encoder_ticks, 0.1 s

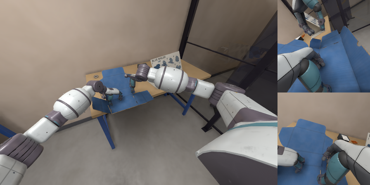R joints 62 54 -59 108 38 -70 74, 726 -255 140, 9 21 -97, 94 -33 2, 50, tips 22 22 153, 30 93 155, 6 93 154. L joints 67 17 -67 73 73 -57 -26, 747 -106 23, 1 0 -100, -33 94 0, 69, tips 22 -13 153, 30 -102 155, 6 -103 154. Torso joints 557. Base. Head -25 42. Camera 115 -34 665, 68 -31 -67, -42 -91 0
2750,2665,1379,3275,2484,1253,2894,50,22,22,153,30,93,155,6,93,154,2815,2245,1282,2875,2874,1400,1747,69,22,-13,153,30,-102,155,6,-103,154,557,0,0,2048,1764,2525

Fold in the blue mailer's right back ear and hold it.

2767,2680,1373,3233,2577,1361,2700,35,22,30,153,30,86,155,6,87,154,2807,2241,1279,2861,2871,1411,1736,54,23,-20,153,30,-104,155,6,-103,155,555,0,0,2048,1764,2525
